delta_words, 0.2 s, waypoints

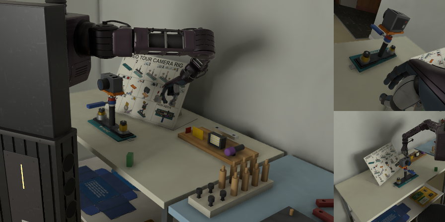R 27 488 1458, -13 97 -20, -88 -1 48, 17, tips 13 28 103, 19 58 105, 5 57 105, -8 34 54, -18 33 49. Base. Camera 636, 1 34 94, 100 -3 0

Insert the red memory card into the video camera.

R right 63 down 52 near 10 tipnear 3 cw 18 tipleft 1 close 2t500501501i500498501m500497501r500500501l501500501 B500499500
